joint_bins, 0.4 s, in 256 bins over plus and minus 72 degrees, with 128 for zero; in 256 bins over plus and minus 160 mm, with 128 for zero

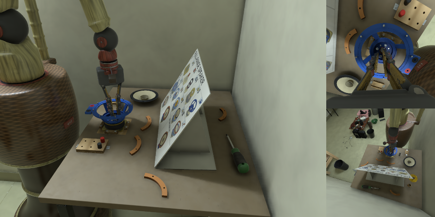R joints -8 7 36 121 -2 15 -118, 394 49 63, 1 -1 -100, -80 -60 0, 14. Torso joints 243. Camera 828 -681 539, -26 83 -49, 95 30 -1

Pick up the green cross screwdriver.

128 126 127 129 128 131 127 26 128
